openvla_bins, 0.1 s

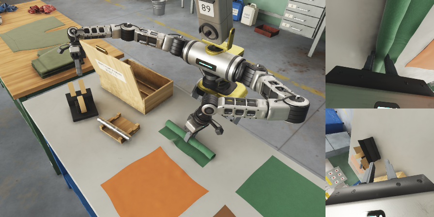R -435 -188 1235, 17 98 -5, -17 8 98, 29. L 116 124 1016, -27 66 70, -73 33 -60, 27. Base. Camera 780, 0 -76 -66

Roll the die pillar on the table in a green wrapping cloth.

128 128 128 128 128 128 68 134 123 134 128 128 128 49 128 128 128
